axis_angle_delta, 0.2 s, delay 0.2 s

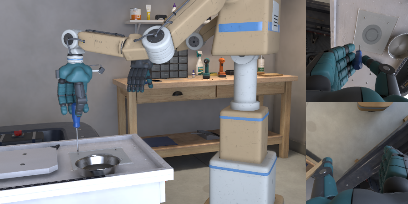R 662 -242 187, 0 0 -100, 0 100 0, 156, tips 0 -96 181, 43 93 184, 14 93 184, -14 93 184, -43 93 184. L 538 504 186, 6 -4 -100, -83 55 -7, 19, tips 0 28 180, 43 -17 183, 14 -17 183, -14 -17 183, -43 -17 183. Camera -326 1503 415, 46 -87 -16, -89 -47 -2

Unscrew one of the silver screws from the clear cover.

right position: 0.0 0.0 0.0
left position: -0.5 0.1 -0.1; rotation: -0.01 -0.01 -1.00 51.5; gripper: 0.5; thumb: 0.0 -2.0 -0.6; index: 0.0 0.9 -0.3; middle: 0.0 1.3 -0.5; ring: 0.0 1.3 -0.5; little: 0.0 0.8 -0.3
